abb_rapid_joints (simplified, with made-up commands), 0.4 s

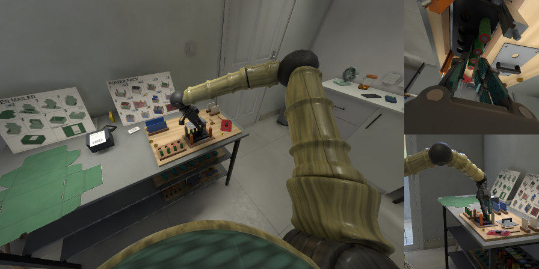R joints 113 31 58 102 87 90 -36, 769 -193 98, 12 -48 -87, 98 22 1, 24. Torso joints 564. Camera 130 -24 619, 71 -21 -67, -28 -96 0
MoveAbsJ [113.2,30.8,57.6,102.2,87.4,90.4,-36.2], v10, fine, tool0;
g_MoveTo 24.4;
Set_torso [563.7];

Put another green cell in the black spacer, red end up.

MoveAbsJ [113.6,30.8,57.7,102.2,87.7,90.6,-36.5], v10, fine, tool0;
g_MoveTo 23.8;
